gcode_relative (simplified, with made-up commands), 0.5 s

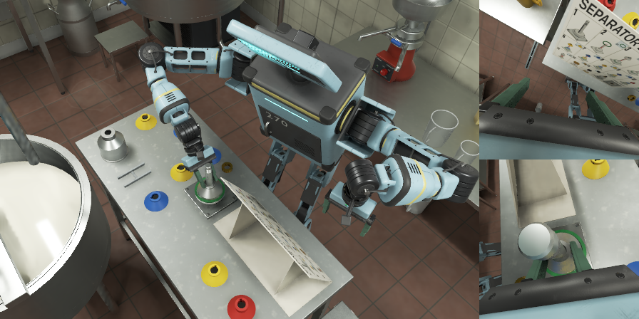R 394 -140 96, 15 56 -82, 96 -26 0, 42. L 380 360 333, 0 0 -100, 0 -100 0, 110. Base. Camera 1051 489 1411, -49 -36 -79, -61 79 1

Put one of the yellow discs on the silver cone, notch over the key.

T1 G91 G1 X-12.6 Y-52.6 Z22.4 A-0.1 B-0.6 C1.5 S65.8
